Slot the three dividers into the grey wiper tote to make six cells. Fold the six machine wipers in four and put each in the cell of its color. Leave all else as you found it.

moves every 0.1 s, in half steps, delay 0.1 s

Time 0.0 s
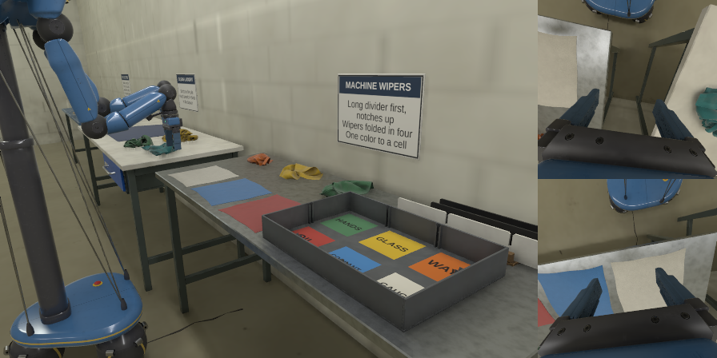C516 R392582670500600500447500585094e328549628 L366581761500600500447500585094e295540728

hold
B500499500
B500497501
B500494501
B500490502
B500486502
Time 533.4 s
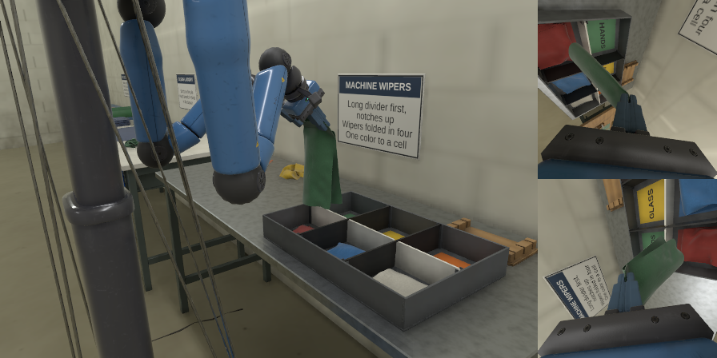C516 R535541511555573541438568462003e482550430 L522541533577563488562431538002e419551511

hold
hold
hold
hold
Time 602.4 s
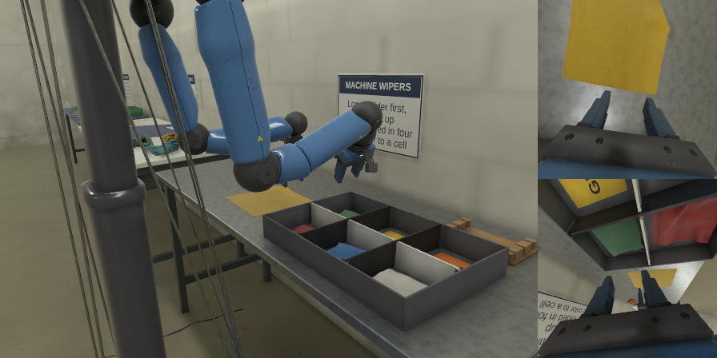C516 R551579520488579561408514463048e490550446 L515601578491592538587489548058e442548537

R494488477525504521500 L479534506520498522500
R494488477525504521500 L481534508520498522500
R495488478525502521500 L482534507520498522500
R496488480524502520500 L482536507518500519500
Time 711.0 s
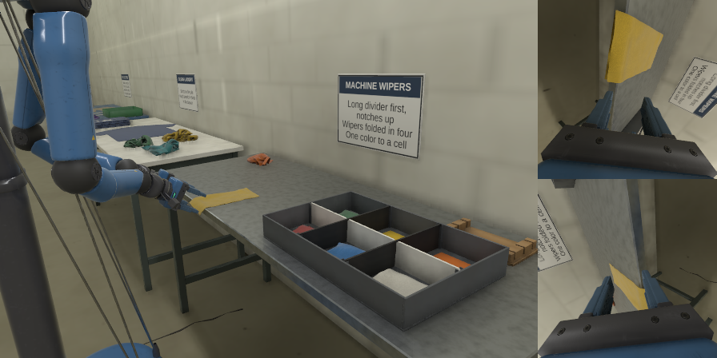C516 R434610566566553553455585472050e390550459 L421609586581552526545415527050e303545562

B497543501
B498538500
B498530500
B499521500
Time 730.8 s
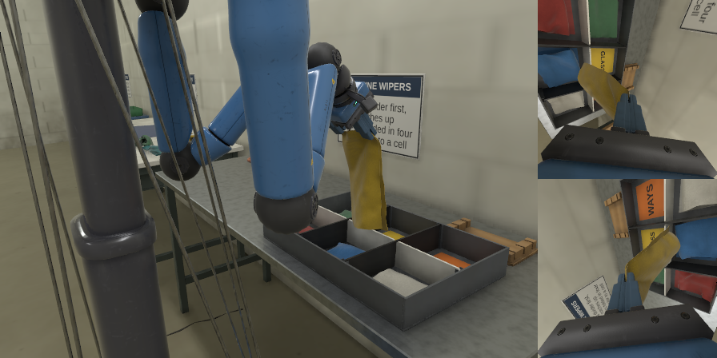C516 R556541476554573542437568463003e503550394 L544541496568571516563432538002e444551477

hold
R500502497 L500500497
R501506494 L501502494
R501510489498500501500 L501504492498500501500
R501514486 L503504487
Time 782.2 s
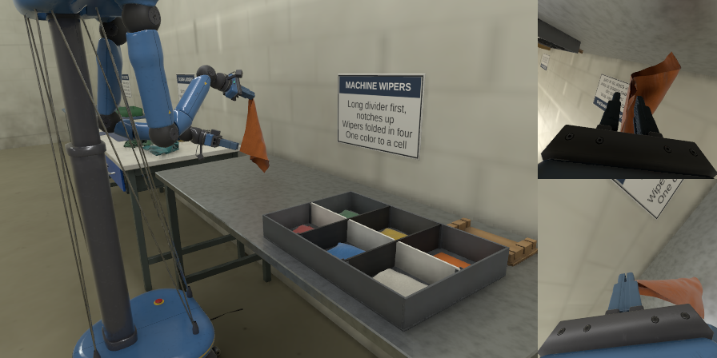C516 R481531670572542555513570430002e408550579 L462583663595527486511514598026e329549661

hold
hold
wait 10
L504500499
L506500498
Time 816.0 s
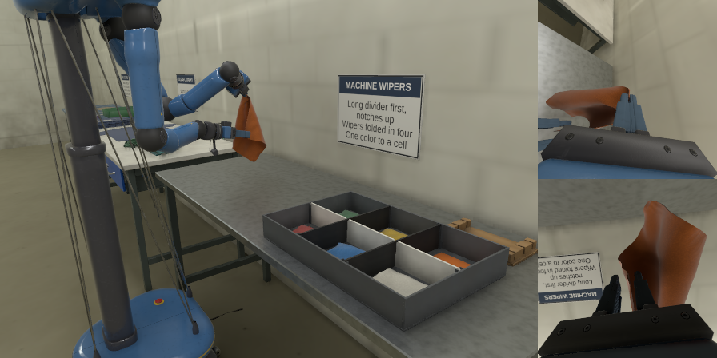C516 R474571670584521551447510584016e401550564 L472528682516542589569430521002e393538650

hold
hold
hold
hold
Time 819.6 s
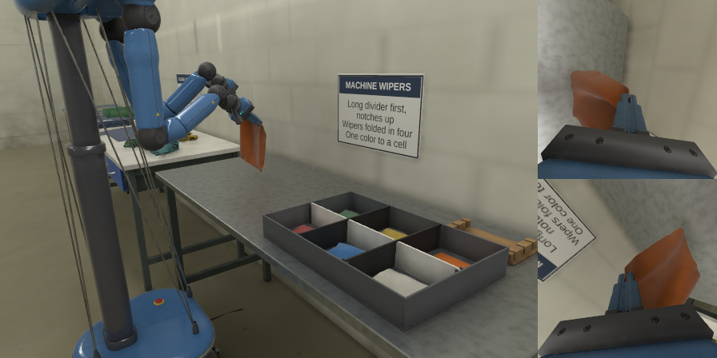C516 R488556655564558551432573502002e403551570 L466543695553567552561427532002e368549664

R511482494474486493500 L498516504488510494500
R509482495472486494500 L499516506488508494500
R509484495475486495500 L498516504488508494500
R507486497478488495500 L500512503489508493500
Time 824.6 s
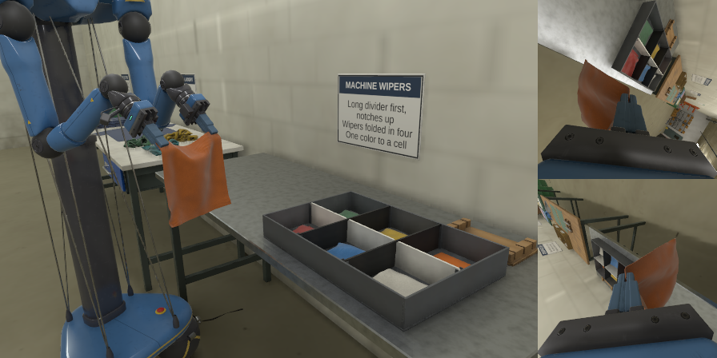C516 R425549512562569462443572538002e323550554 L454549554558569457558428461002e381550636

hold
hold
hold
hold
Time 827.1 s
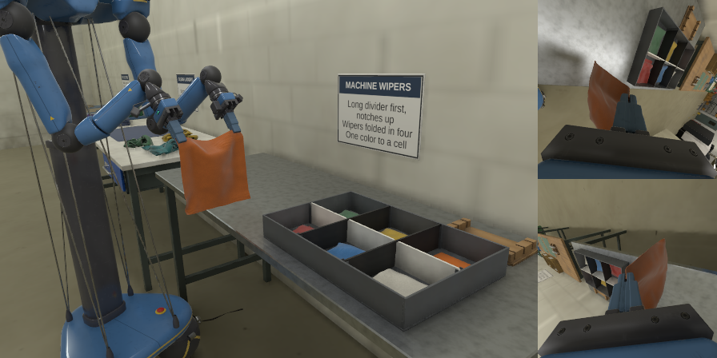C516 R430554547543580458449560562002e337548561 L470553581536580453551440438002e389549639

R509506555508510504500 L522506539504512505500
R509508555508512504500 L522506539507512505500
R510510551507512505500 L523510538507510505500
R513512548505510503500 L523514538507510505500
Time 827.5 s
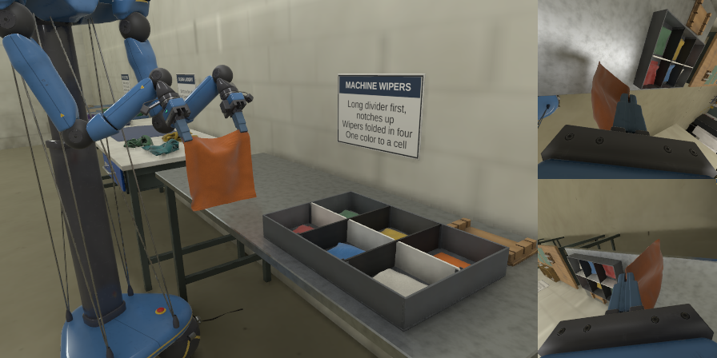C516 R432556561536583459454555570002e345545566 L476555590528584453546445430002e395548640

R515516544505504503500 L522516536507506505500
R516520536507500505500 L519520533505502503500
R516520529507500505500 L517520527505500503500
R513518526507500502500 L516516523505500503500
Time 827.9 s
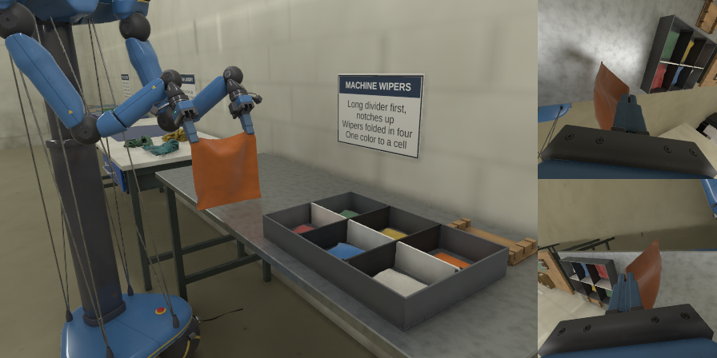C516 R436560570532586461454550573002e349542569 L481560598523586455546449427002e399547641

R511514520 L512514521504500502500
R508512516504500502500 L508514516504500502500
R507510515 L506510511
R505508509 L505506509
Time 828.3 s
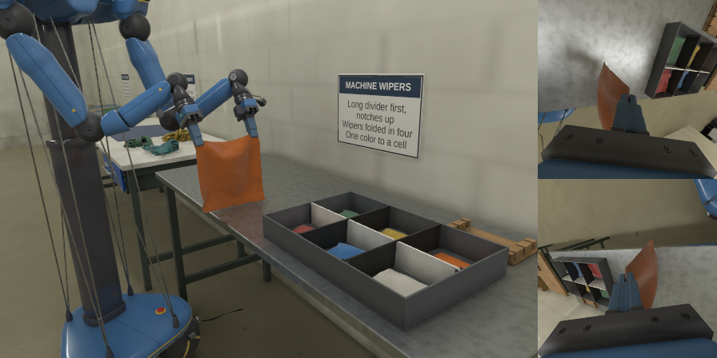C516 R438563574531588463453547575002e351541571 L483563602522588458546453425002e401547641

L502504506502500499500
R500500500
hold
hold
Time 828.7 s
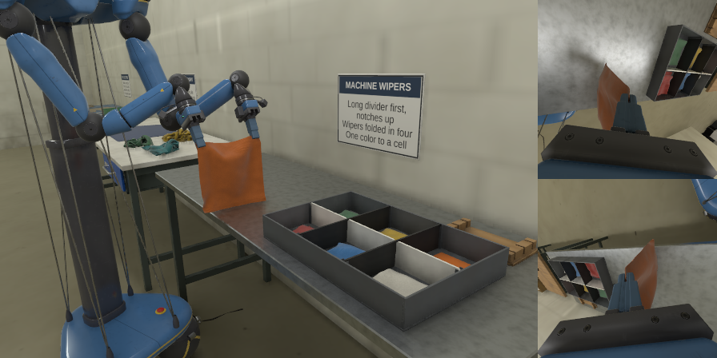C516 R439564575531588464453547575002e351541571 L484564603522588458546453425002e400547641

hold
hold
hold
hold
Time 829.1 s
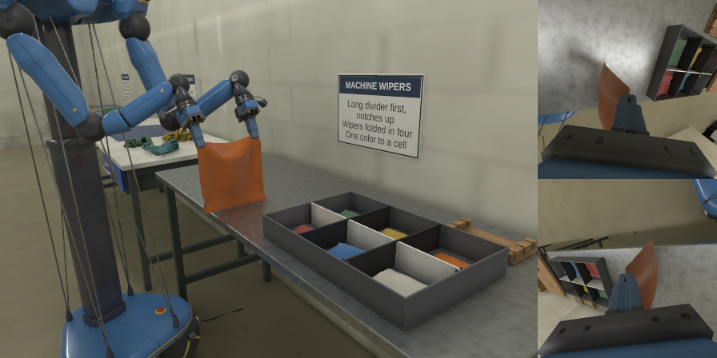C516 R439564575531588464453547575002e351541571 L484564603522588458546453425002e400547641

hold
hold
hold
hold
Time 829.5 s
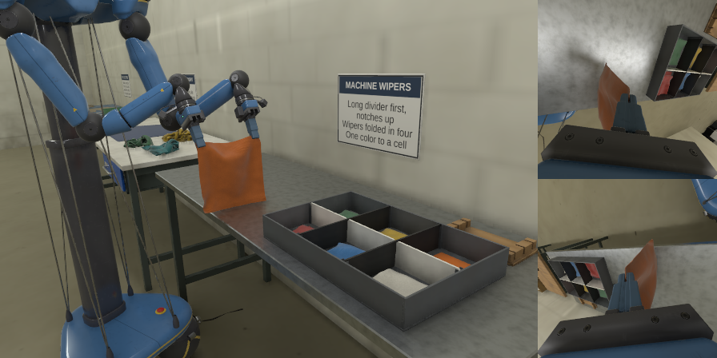C516 R439564575531588464453547575002e351541571 L484564603522588458546453425002e400547641

hold
hold
hold
hold
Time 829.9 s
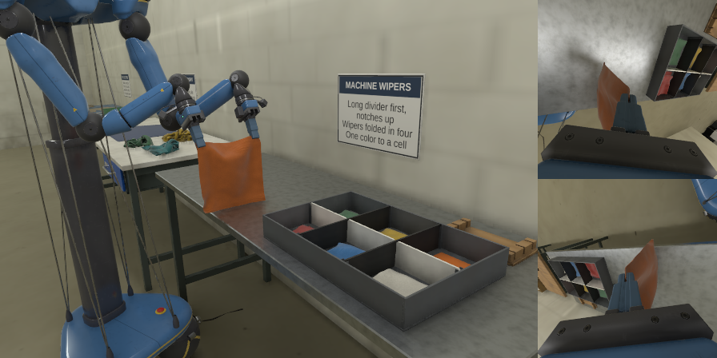C516 R439564575531588464453547575002e351541571 L484564603522588458546453425002e400547641

hold
hold
hold
R502502496 L503502497
R504506492 L507506492
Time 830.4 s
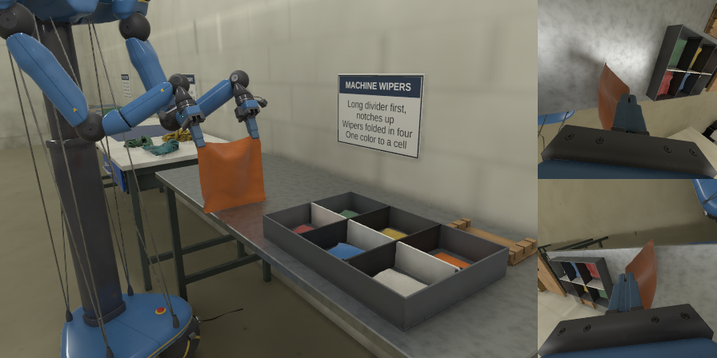C516 R439564575531588464453547575002e351541571 L484564603522588458546453425002e401547641

R506508488 L508508488
R509508482 L512508483500500503500
R512510477 L515510477
R517510473 L517510473499500498500
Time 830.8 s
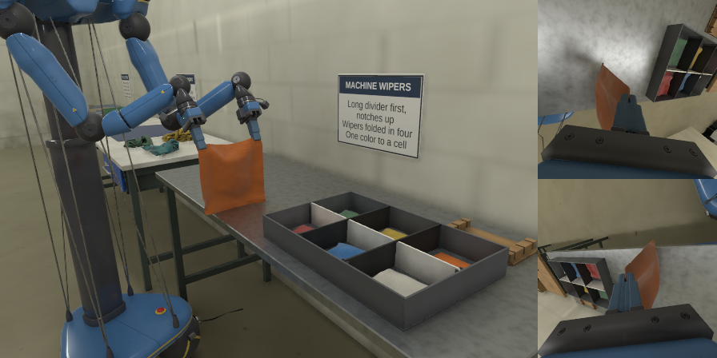C516 R441566572531588464453547575002e351541569 L486565600521588458547453425002e403546640

R519508469 L519508469
R519504469499500498500 L519504469
R519504469 L519504469
R519506469 L517508471499500498500
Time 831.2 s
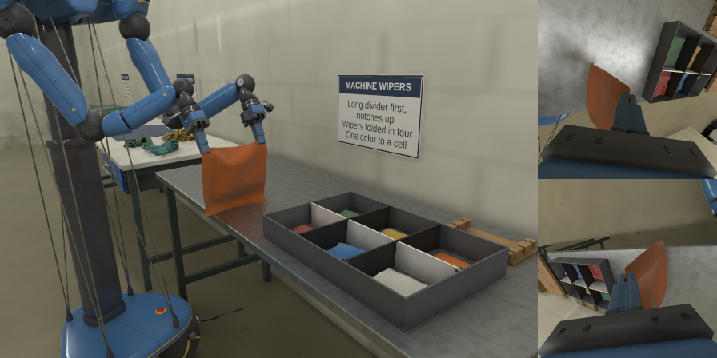C516 R445567565531588463454548575002e353541567 L491567593522588458546453425002e406544637

R517510471499500498500 L519510472
R516514472 L517512473
R515518475 L515516475
R515520477 L515520475499500498500
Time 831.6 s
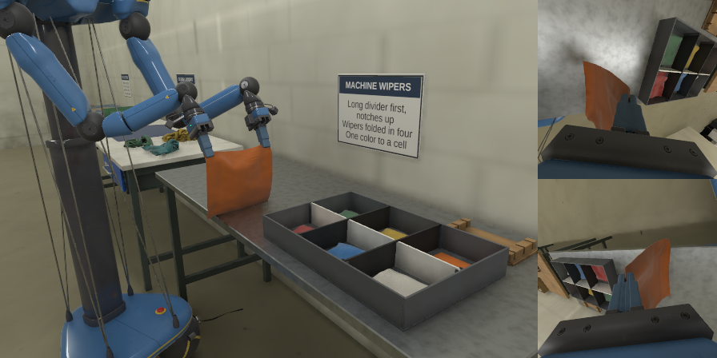C516 R449570558532587463454549574002e355540565 L495570587522588457546452426002e409543635

R515522477 L514524476
R514524476499500498500 L512524477
R514524476 L512522477
R514522479 L514522479499500498500
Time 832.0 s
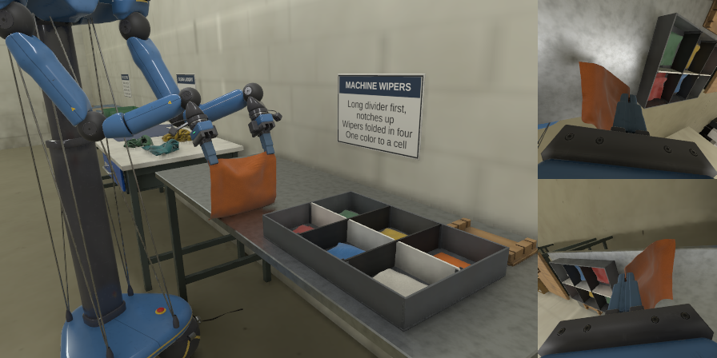C516 R452575553532587462454549574002e356540563 L498575581522587457546451426002e411542633

R514522479 L514524479
R514524476 L514524476
R512526477499500498500 L515524477
R514526479 L514526479
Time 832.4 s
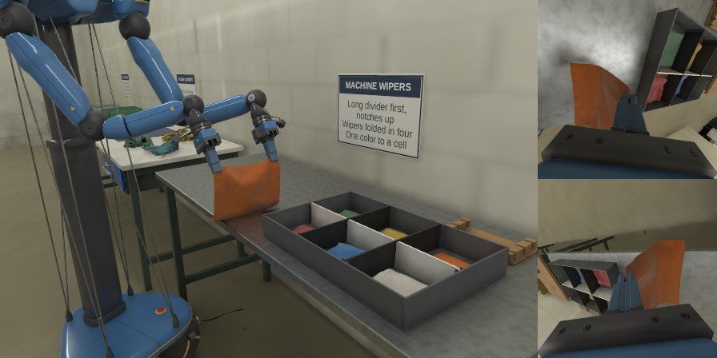C516 R455581548532587462454549574002e358539562 L501581576523587456546451426002e414540631

R514526479 L512526480
R512526480 L512526480
R510526481 L510526481
R512526480 L512526480
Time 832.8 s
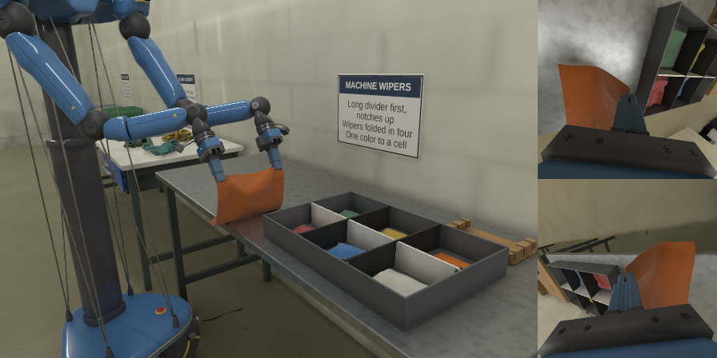C516 R458587543532586461454550574002e360538560 L504587572523587456546451426002e417538628

R512528480 L512528480
R512528480 L512528480
R512526480 L512526480
R512524480 L512526480
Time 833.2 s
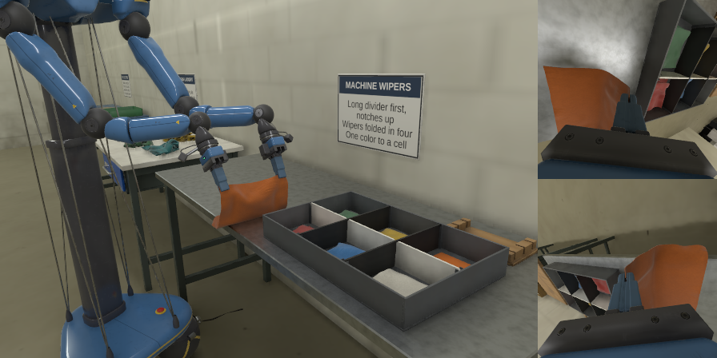C516 R461593539532586461454550574002e363536558 L507593567523587456546451426002e421535625

R512526480 L512524480497500500500
R514526479499500498500 L514524479
R514524476 L514524479499500498500
R512522477499500498500 L514522479497500497500
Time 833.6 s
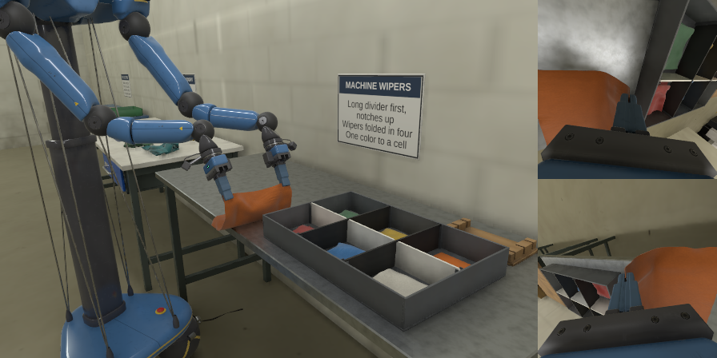C516 R464599534533586461455551573002e367533557 L510599562523586455546449427002e426530621

R513518481497500497500 L512520480
R509516485 L509516482499500498500
R506512488497500500500 L507512489
R504508492 L505508493499500498500
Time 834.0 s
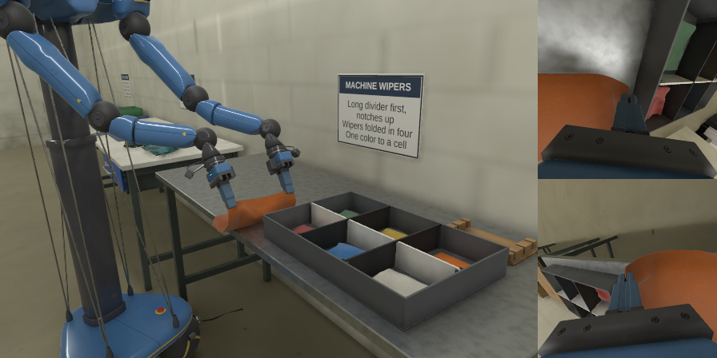C516 R467604530534585460455552573002e370531556 L512604558524585454545448427002e431524618

R502504496 L502502496
R502500499
hold
hold
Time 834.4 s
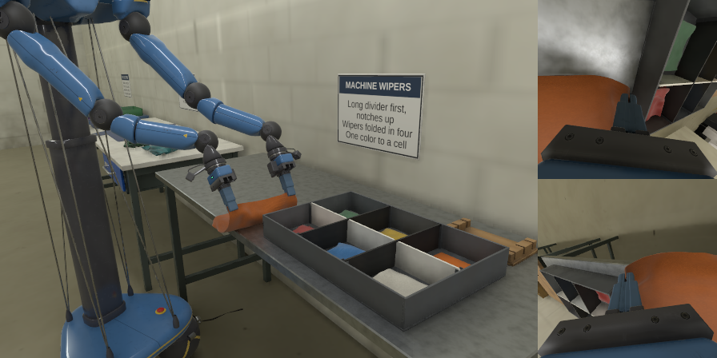C516 R467604529534585459455553572002e371530555 L513604557525585453545447428002e432523618

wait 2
R498496504 L498498504
R496492508 L495494507501500502500
R492490512503500500500 L493488511
R490486516504500502500 L491484515503498503500
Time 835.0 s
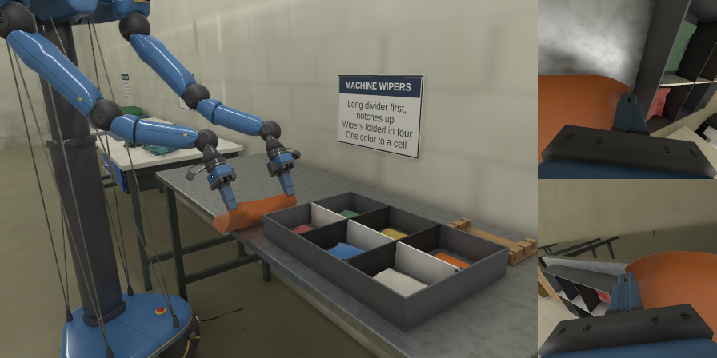C516 R467604530534585459455553572002e370531556 L512604558524585454545448428002e430526619

R488482520503500503500 L486484521504498502500
R486480521503502503500 L486480524504500502500
R485482523504502505500 L485482525505500503500
R486486524504500505500 L487484526
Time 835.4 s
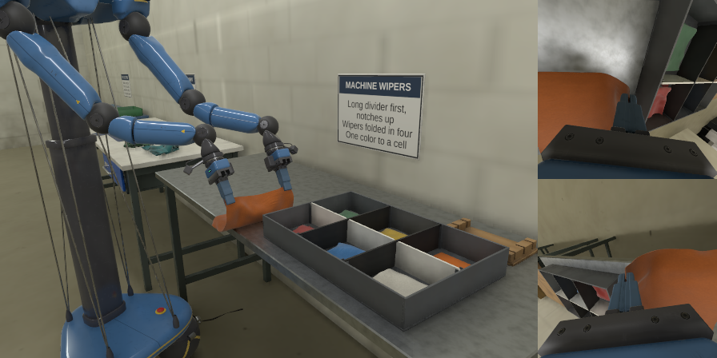C516 R464600534532587461454550574002e367533557 L510600563523587456547451427002e425531622

R486490524504500505500 L485490525504500502500
R485492525504500502500 L485494525505500503500
R483498527504500502500 L483498527
R481504528504500502500 L483502527503500503500
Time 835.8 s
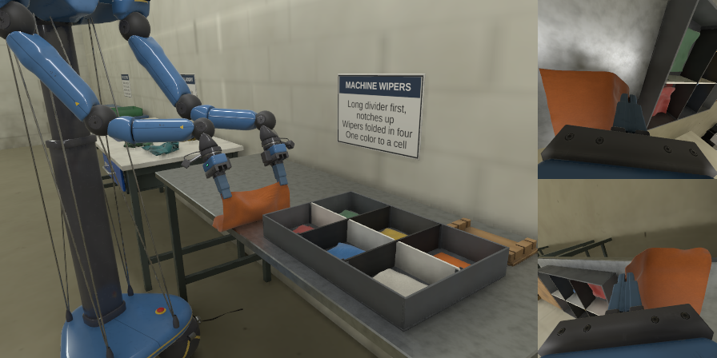C516 R461598539530588463453547575002e365535558 L507598568522589459548454425002e422534625

R483506527504500502500 L481508528504500502500
R483510527503500503500 L483510527
R483514527 L482514525
R485514525499500498500 L483514524
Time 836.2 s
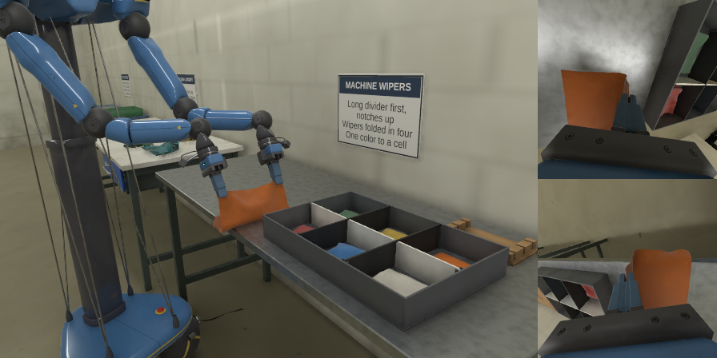C516 R457599545528590466452544576002e362537560 L503599574521590461548456424002e417538628

R485516523 L485516523497500500500
R485518523499500498500 L485518523
R485520523496500498500 L486518521497500497500
R486520521 L486522521
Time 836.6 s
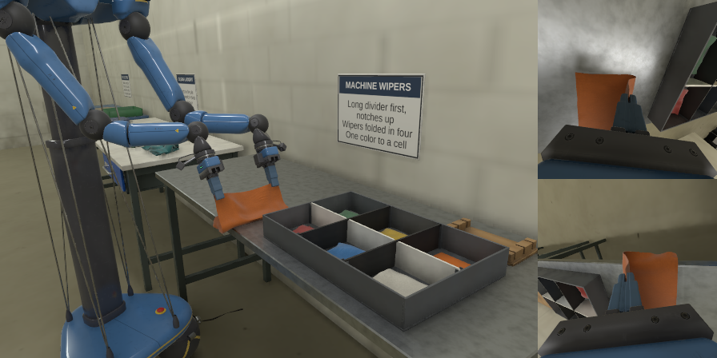C516 R454603551529589465453546575002e358539562 L499603579521589459548455425002e413541631

R486522521499500498500 L486522521499500498500
R488524520 L488522520497500500500
R488526520499500498500 L488524517
R488524517 L488526517499500498500
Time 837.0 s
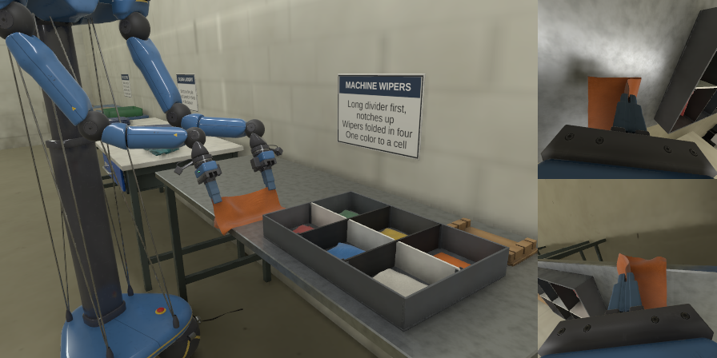C516 R451608555530588463453547575002e356540564 L497608584522588458547453426002e409543634

R490526516499500498500 L488526517
R491526515 L490526516499500498500
R493522511499500498500 L492524512
R495520507 L493522508499500498500
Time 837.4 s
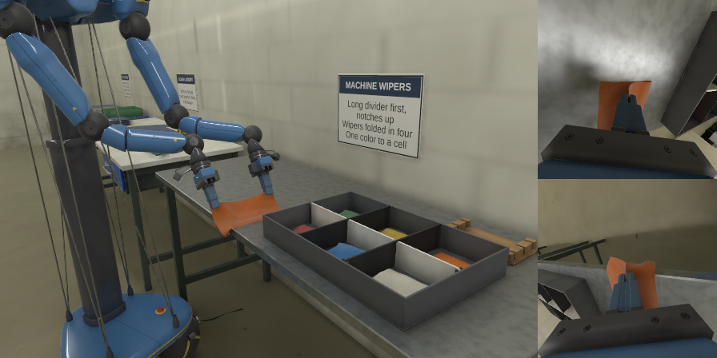C516 R449614559531587462454549574002e356540566 L494614588523587457547451426002e406544636

R495516507 L497516505
R497510505500500500500 L498510504
L498504501
hold
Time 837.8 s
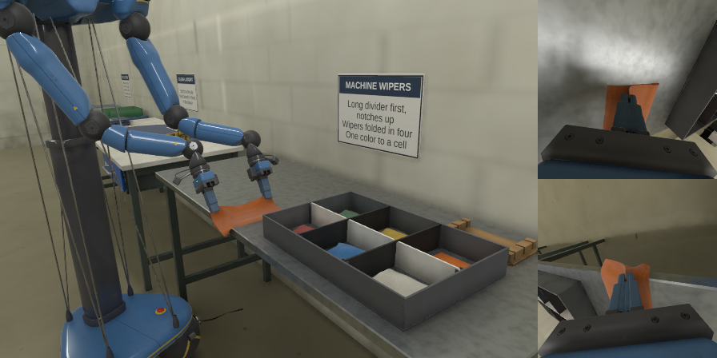C516 R448618560531587461454550574002e356540567 L493618589524587456547450427002e406544637

hold
R500500500
L500498500498500501500
hold
hold
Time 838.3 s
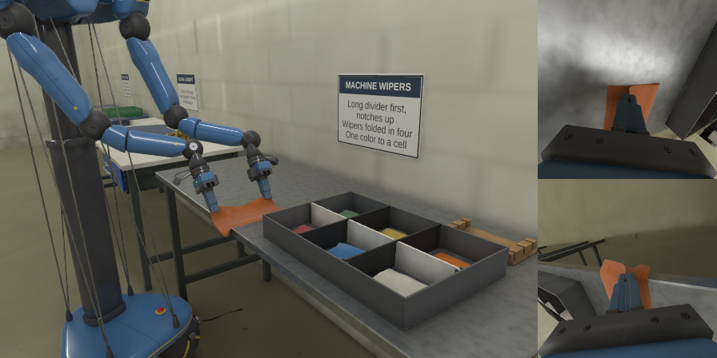C516 R448618560531587461454550574002e356539567 L493618589523587456547450427002e406544637

R500500500499500498518 L500500500500500500518
hold
hold
hold
